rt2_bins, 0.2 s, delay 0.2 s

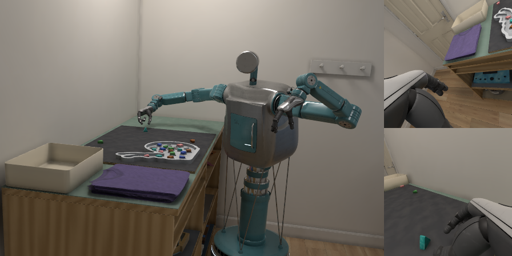R 395 -603 907, 28 71 -64, 93 -37 0, 15, tips 15 25 124, 16 69 126, 6 43 74. L 369 441 1080, 0 0 -100, -100 0 0, 96, tips 15 12 123, 21 -106 124, 4 -106 125. Base. Camera 1696 1480 1406, -61 -76 -21, -79 62 5

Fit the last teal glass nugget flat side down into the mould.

0 132 135 129 89 145 127 211 128 128 128 128 128 128 128 128 128 128 128 128 128 128 128 0 128 128 128 128 128 128 128 128 128 128 128 128
